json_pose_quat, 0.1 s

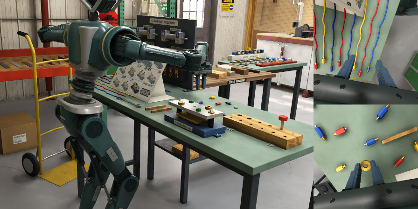R 521 -249 81, 1 -3 -100, -99 17 -1, 23. L 227 392 181, 0 0 -100, -100 0 0, 50. Base. Camera -752 -1573 506, 57 77 -28, 81 -59 3
{"right": {"position": [0.521, -0.249, 0.081], "rotation": [0.006, 0.645, -0.764, 0.014], "gripper": 0.023}, "left": {"position": [0.227, 0.392, 0.181], "rotation": [0.002, 0.706, -0.709, -0.002], "gripper": 0.050}, "base": [0.000, 0.000, 0.000]}

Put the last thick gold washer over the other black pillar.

{"right": {"position": [0.476, -0.277, 0.095], "rotation": [0.009, 0.645, -0.764, 0.010], "gripper": 0.000}}
